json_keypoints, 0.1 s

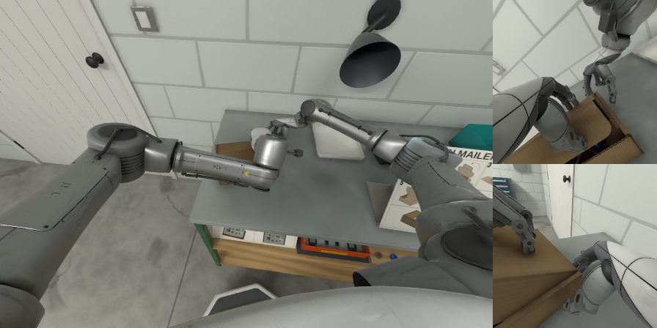R 683 -256 844, -25 43 -87, 87 50 0, 60, tips 12 13 134, 26 90 135, 7 89 135, -11 43 71. L 598 -185 912, 26 -2 -96, -96 8 -27, 63, tips 12 -10 134, 26 -89 135, 7 -88 135, -11 -43 71. Base. Head -13 51. Camera 130 -20 1442, 61 -14 -78, -23 -97 0
{"right": {"points": [712.3, -307.9, 948.6, 648.0, -276.1, 844.4, 717.1, -236.1, 844.6], "thumb": [12.4, 13.0, 134.4], "index": [25.7, 89.6, 135.5], "middle": [6.9, 88.7, 135.3], "ring": [-10.8, 43.3, 71.1]}, "left": {"points": [566.3, -183.0, 1028.1, 558.4, -181.8, 901.5, 637.8, -188.6, 923.4], "thumb": [11.9, -9.7, 133.9], "index": [25.5, -88.5, 135.3], "middle": [6.8, -88.4, 134.9], "ring": [-10.9, -43.5, 70.9]}, "base": [0.0, 0.0, 0.000], "head": [-0.228, 0.890]}

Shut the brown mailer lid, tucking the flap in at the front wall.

{"right": {"points": [712.3, -308.1, 948.6, 647.9, -276.4, 844.4, 716.9, -236.3, 844.6], "thumb": [12.2, 13.2, 134.4], "index": [25.8, 88.9, 135.5], "ring": [-10.8, 43.7, 70.6]}, "left": {"points": [539.0, -180.1, 1004.4, 559.5, -181.5, 881.4, 620.4, -186.7, 910.2], "thumb": [12.9, -14.7, 133.9], "index": [25.7, -89.1, 135.2], "middle": [6.8, -88.3, 134.8], "ring": [-10.9, -44.0, 70.9]}}
